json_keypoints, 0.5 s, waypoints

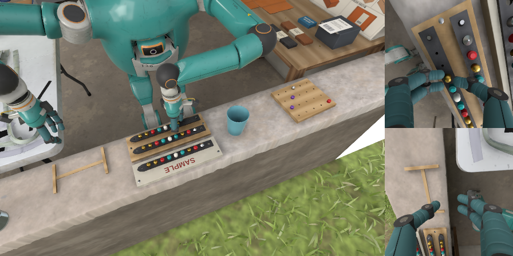R 381 -398 123, -1 1 -100, -100 0 1, 33, tips 0 -25 145, 12 24 146, -12 24 147. L 427 -16 29, -1 1 -100, 91 -42 -1, 14, tips 0 16 129, 12 -15 131, -12 -15 131. Base. Camera 901 -101 679, -55 16 -82, 36 93 -5
{"right": {"points": [381.6, -399.2, 242.5, 407.1, -397.7, 122.4, 354.5, -397.6, 122.7], "thumb": [0.0, -25.4, 145.1], "index": [11.5, 24.2, 146.3], "middle": [-11.5, 24.4, 146.6]}, "left": {"points": [427.7, -16.8, 148.8, 442.5, -23.4, 28.7, 411.4, -8.8, 29.0], "thumb": [0.0, 16.0, 129.4], "index": [11.5, -15.5, 130.5], "middle": [-11.5, -15.5, 130.5]}, "base": [0.0, 0.0, 0.000]}

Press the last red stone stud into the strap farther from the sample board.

{"right": {"points": [381.5, -399.2, 242.4, 407.1, -397.7, 122.2, 354.3, -397.6, 122.6], "thumb": [0.0, -26.2, 145.1], "index": [11.5, 23.6, 146.4], "middle": [-11.5, 24.5, 146.5]}, "left": {"points": [431.8, 11.4, 186.7, 446.4, 5.0, 66.6, 416.0, 19.2, 66.8], "thumb": [0.0, 15.4, 129.5], "index": [11.5, -14.6, 130.6], "middle": [-11.5, -15.3, 130.6]}, "base": [0.1, 0.0, 0.000]}
